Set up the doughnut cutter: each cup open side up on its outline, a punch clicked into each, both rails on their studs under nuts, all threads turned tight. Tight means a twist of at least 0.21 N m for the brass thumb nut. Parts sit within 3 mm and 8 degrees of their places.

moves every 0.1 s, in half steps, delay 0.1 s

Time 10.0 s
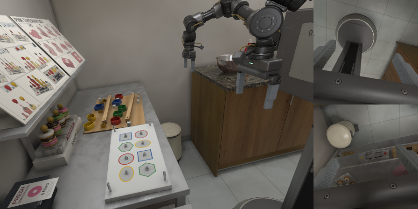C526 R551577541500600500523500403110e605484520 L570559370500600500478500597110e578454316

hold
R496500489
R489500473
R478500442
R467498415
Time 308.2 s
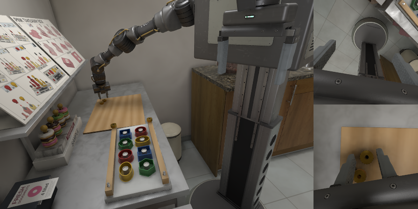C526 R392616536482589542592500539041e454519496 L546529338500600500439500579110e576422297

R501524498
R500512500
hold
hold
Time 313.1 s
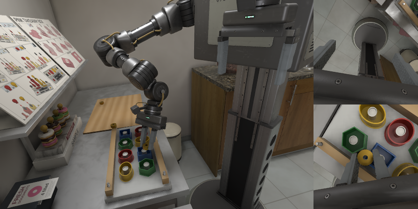C526 R483604373477589461414500551027e448521434 L546529338500600500439500579110e577422297

R557500407500464500500
R550502422498468499500
R535506446498476499500
R521510466498484499500e512502479
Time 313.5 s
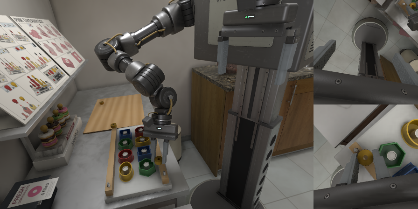C526 R494605355487589457404500528027e453523421 L546529338500600500439500579110e577422297

R510506485e507500488
R502502494
hold
hold
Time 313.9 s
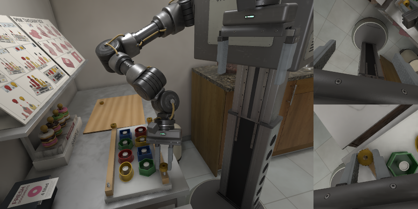C526 R497606351491589456402501521027e454524418 L546529338500600500439500579110e577422297

hold
R499506502
R499512502
R499516502
R500516500
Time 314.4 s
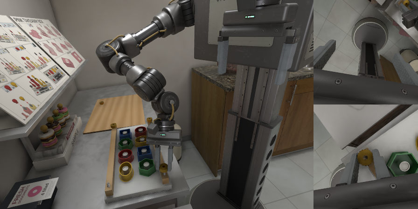C526 R497607351491589456402501521027e455525419 L546529338500600500439500579110e577422297

R500516500
R502514501
hold
hold
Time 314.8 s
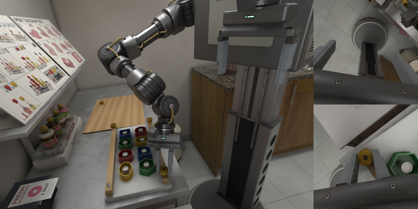C526 R497610351491589456402501521027e455527419 L546529338500600500439500579110e577422297

hold
R500502500502500501510
R500502500502500501508
hold
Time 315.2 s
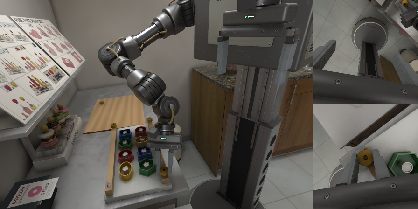C526 R497610351490589456402500521034e455527419 L546529338500600500439500579110e577422297

hold
R500500500501500498500
R500500500506500500500
R500500500510500498500
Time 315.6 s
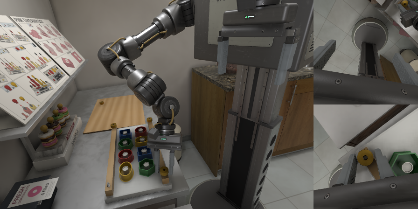C526 R497611351491590457402500521035e455527419 L546529338500600500439500579110e577422297

R502500501515500497500
R502500501517500496500
R500500500517500496500
R500500500517500496500
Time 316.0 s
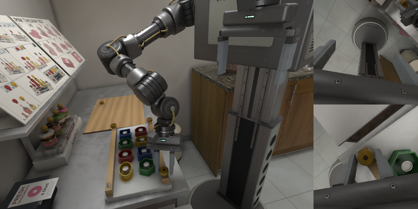C526 R497611351493593465402500521035e457525414 L546529338500600500439500579110e577422297

R499500502517500496500
R500500503518500497500
R500500503517500499500
R503498500515500497500
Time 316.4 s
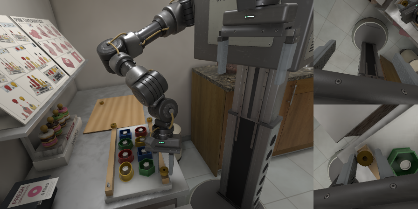C526 R497611351495597476402500521035e459523409 L546529338500600500439500579110e577422297

R500500500515500497500
R500500500517500496500
R500500503517500496500
R502498501517500496500
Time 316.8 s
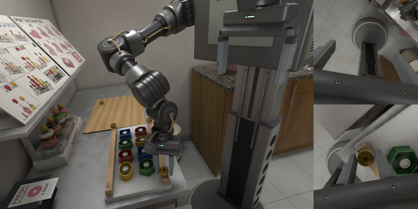C526 R497611351497599486402500521035e461521404 L546529338500600500439500579110e577422297

R502498501517500496500
R500498500515500497500
R500498500513500497500e515484473
R499500502510488498500e510470472
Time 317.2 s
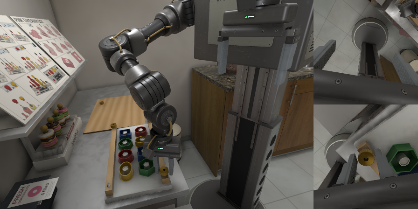C526 R497611351500600497402500521035e464519399 L546529338500600500439500579110e577422297

R500500500506468500500
R499500502502438501500
R502498501500410500500
R500498500500390500500
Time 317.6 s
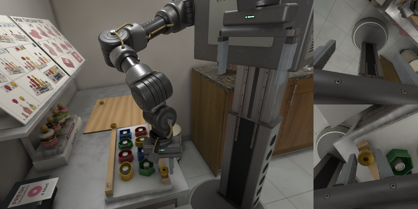C526 R497611351500600500400500495035e465514395 L546529338500600500439500579110e577422297

R502500501500382500500
R500500500500380500500
R500500500500378500500
R500500500500394500500
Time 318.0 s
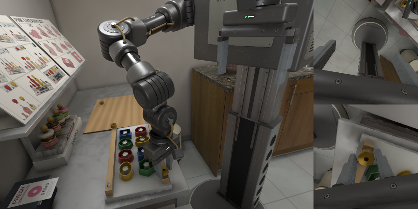C526 R497611351500600500433500426035e466509393 L546529338500600500439500579110e577422297

R500500500500416500500
R502500501500446500500
R500498500500472500500
hold
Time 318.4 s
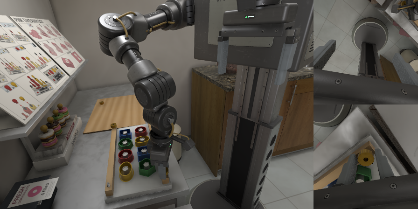C526 R497611351500600500478500403035e467504390 L546529338500600500439500579110e577422297

hold
R500500500500502500487
hold
hold
